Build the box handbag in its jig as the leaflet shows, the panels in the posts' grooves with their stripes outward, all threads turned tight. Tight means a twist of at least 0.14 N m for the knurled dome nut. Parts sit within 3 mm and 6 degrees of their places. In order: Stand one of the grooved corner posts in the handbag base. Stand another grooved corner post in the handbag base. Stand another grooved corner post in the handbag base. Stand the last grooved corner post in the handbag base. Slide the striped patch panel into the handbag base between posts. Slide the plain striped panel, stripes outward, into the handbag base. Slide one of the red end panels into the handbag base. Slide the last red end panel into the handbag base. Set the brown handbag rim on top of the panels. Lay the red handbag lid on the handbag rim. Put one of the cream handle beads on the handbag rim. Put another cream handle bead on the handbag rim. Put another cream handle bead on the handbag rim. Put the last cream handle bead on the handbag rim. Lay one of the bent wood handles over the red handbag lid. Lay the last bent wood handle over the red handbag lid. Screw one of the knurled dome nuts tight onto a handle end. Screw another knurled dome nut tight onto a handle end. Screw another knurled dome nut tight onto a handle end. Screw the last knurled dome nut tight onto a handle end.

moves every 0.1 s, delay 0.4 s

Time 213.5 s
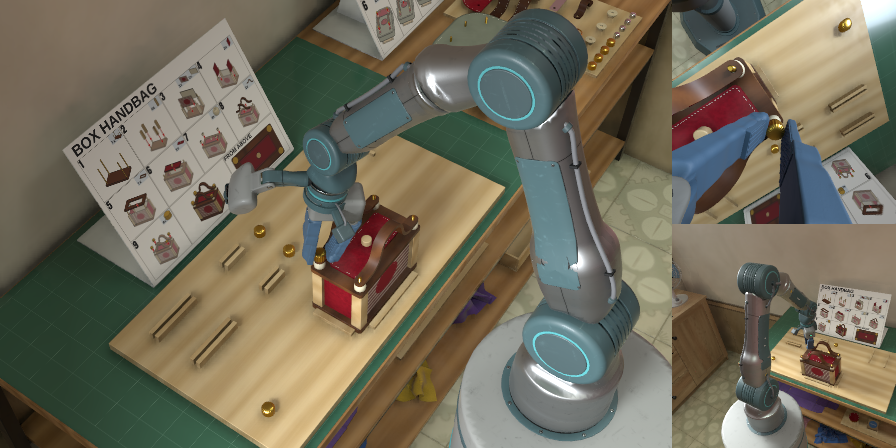C550 R493814493484599501402484508020e558682454

R506499502500553500500
R506499501500555500500
R507499501500555500500
R505499500500538500500
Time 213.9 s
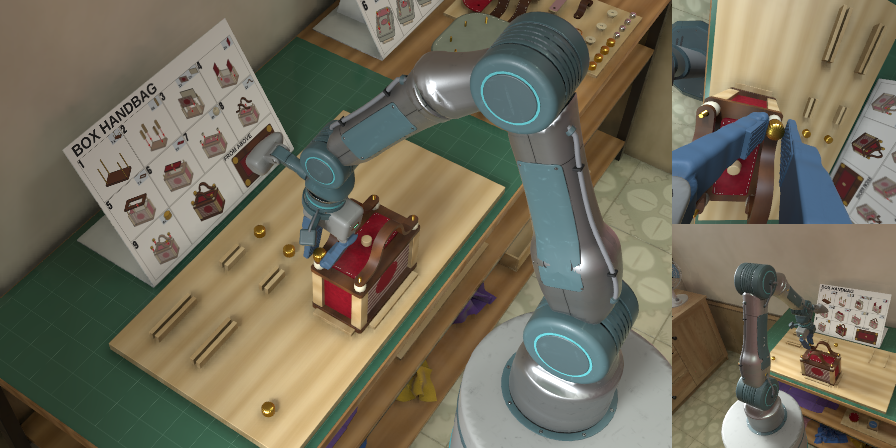C550 R494814495488599512433483572020e557682452

hold
R501498500500503500500
hold
hold
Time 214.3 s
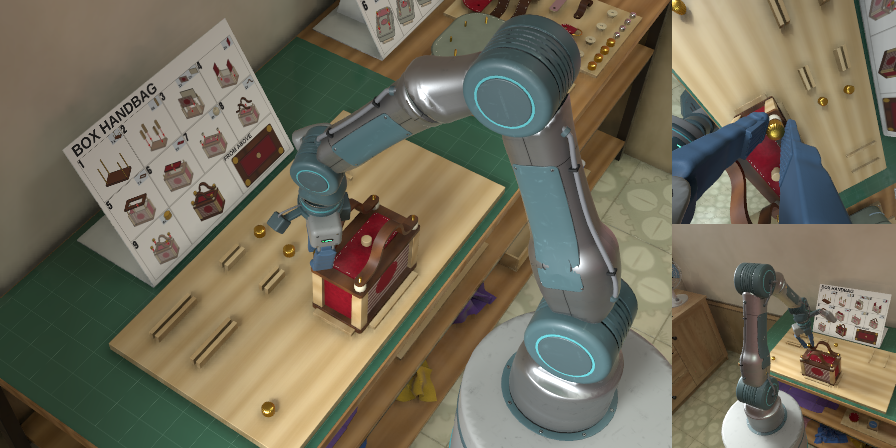C550 R496814496499599516500484599020e554683452

R501498500500500500510
R501499500500500500505
hold
R501499499
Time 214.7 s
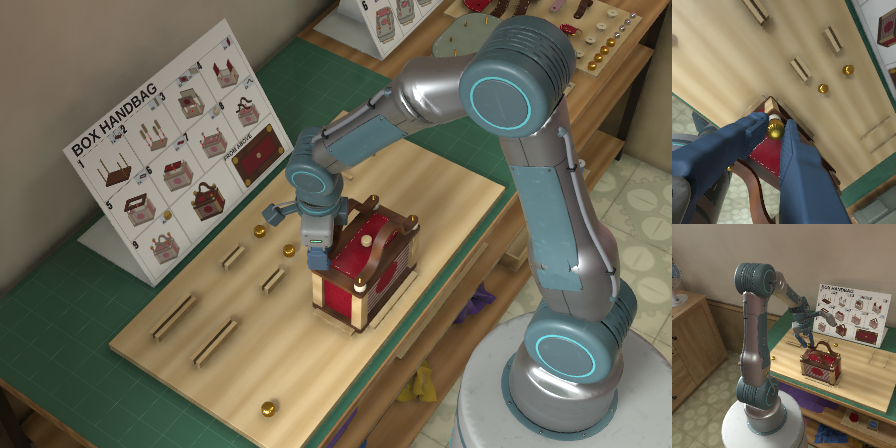C550 R496814496500599516506484598020e554683452

hold
hold
R501498499500496500500
R500496500500489500500
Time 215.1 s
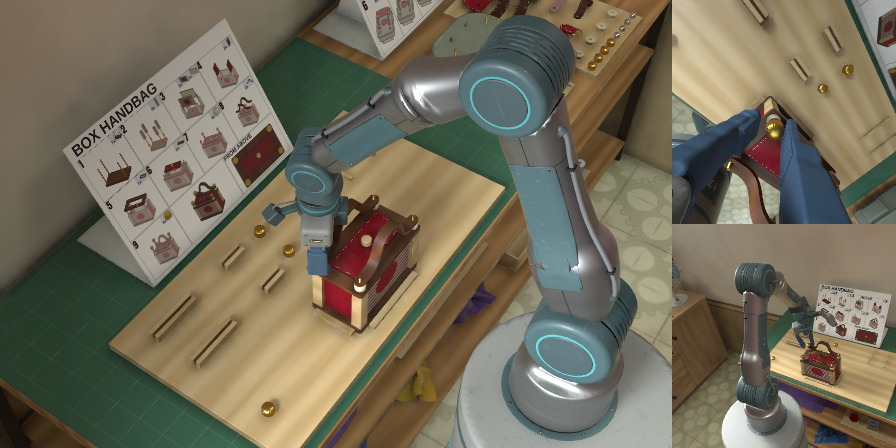C550 R496814496500599516506484598025e554683452

R498495501500477500500
R496495500500461500500
R495496499500449500500
R496497497500445500500
R496498495500445501500
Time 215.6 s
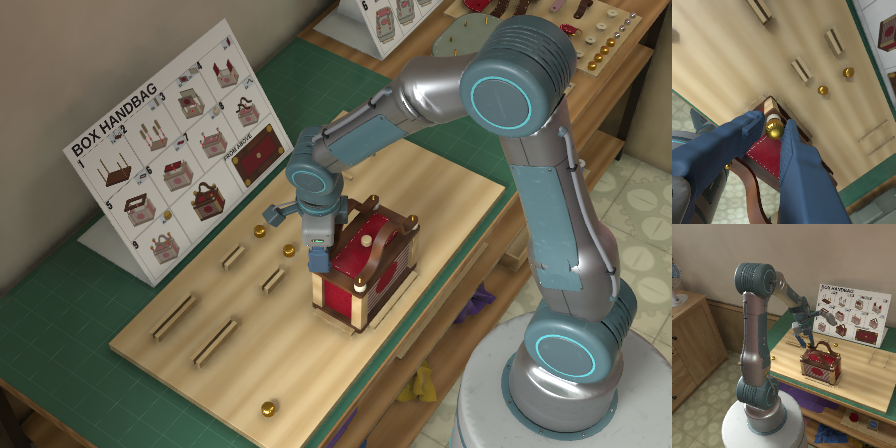C550 R495814496499599516496484599025e555683452

R497497494500445501500
R498496494500445501500
R499496494500445500500
R500497494499444500500
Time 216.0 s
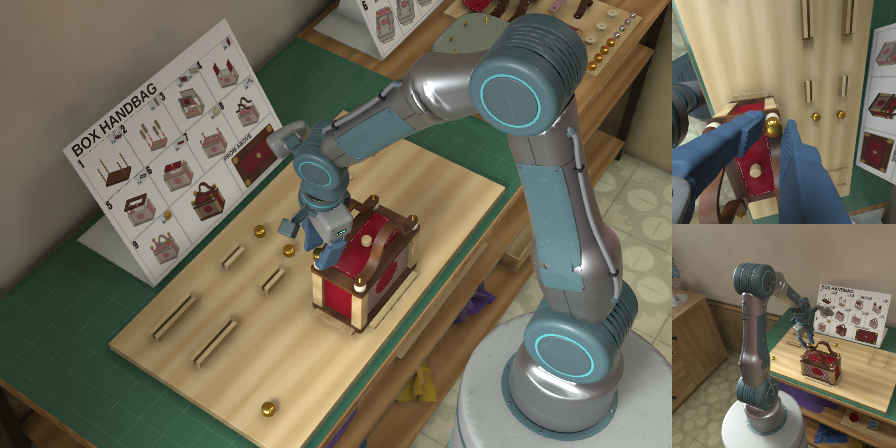C550 R493813496489599512434484574025e558682452

R501499493499442500500
R503499492499441500500
R504499493500440500500
R506499494499440500500
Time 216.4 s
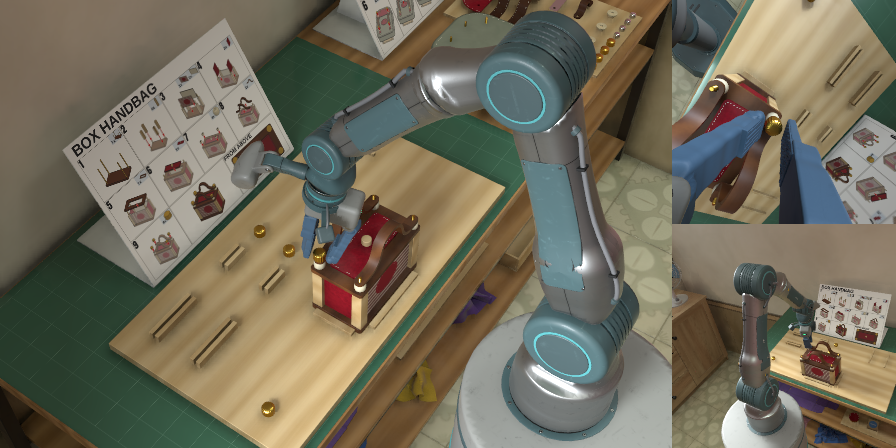C550 R492812493484599502402484508025e559682453

R507499495499440500500
R507499497499441500500
R508499498500441500500
R508499499500441500500
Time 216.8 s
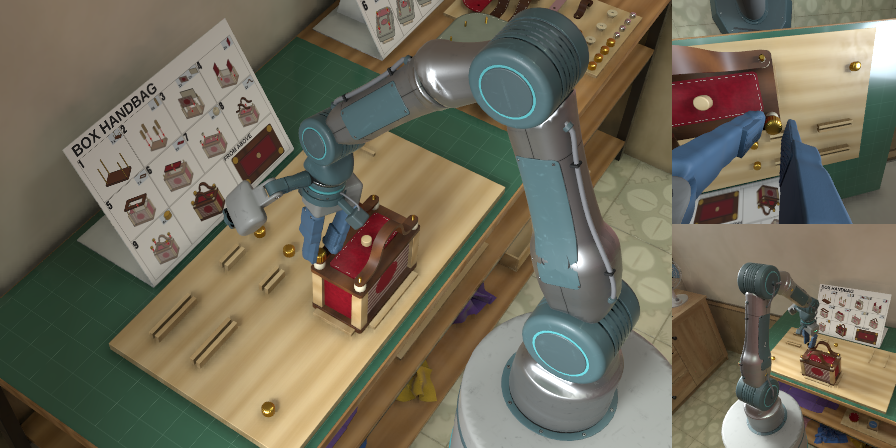C550 R493812491488599490428484433025e556683456

R508499500500440500500
R508499502500440499500
R507501504500441499500
R506502505500441499500
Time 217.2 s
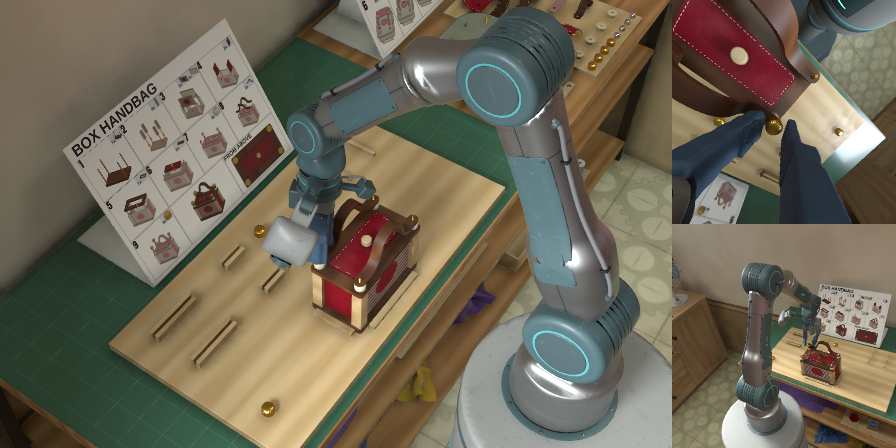C550 R496812490500599484500484401025e553685458

R505502505500441500500
R504500506500440500500
R502499507501440500500
R500499507501441500500
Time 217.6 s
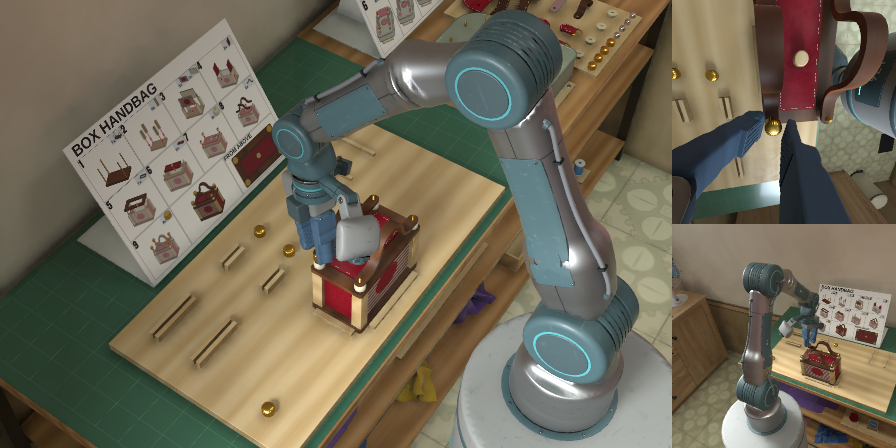C550 R498812491511599489573484434025e550686458

R499500506501441500500
R498501505500442500500
R498502504500453500500
R497502502501469500475
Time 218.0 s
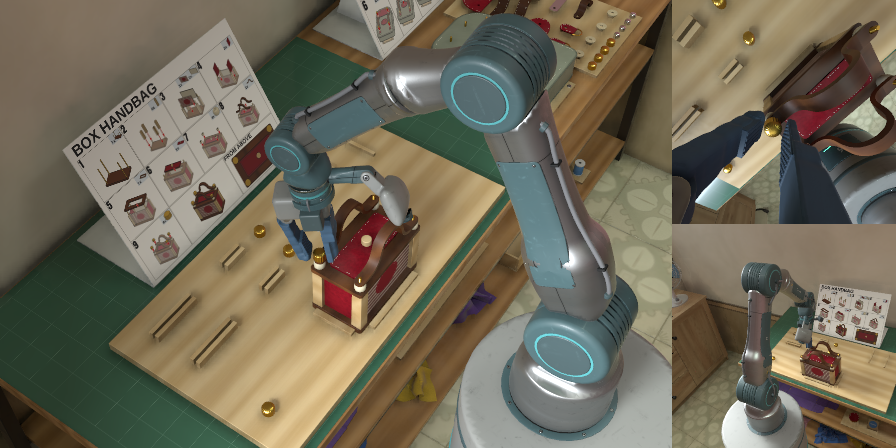C550 R499813493516599502598484511025e550685455

R499502500501484501500
hold
hold
R502499499500502500500
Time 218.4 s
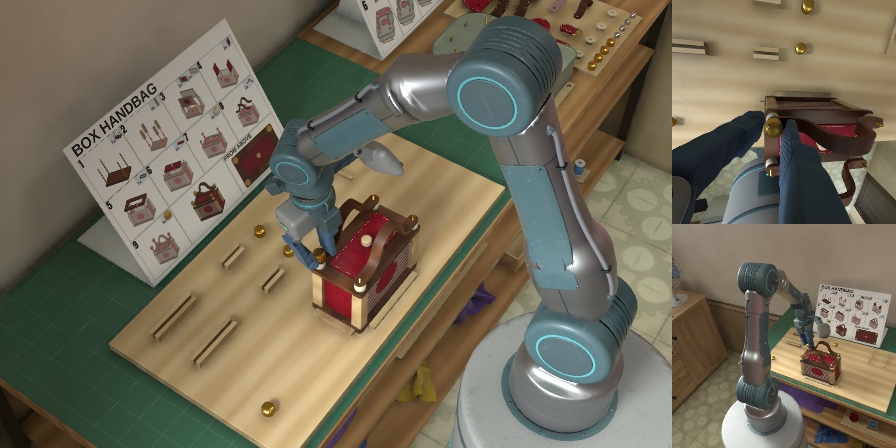C550 R498814495511599512567484573025e551685454

R503499498500519500500
R504499496500540500500
R504499495499554500500
R503499494499558500500
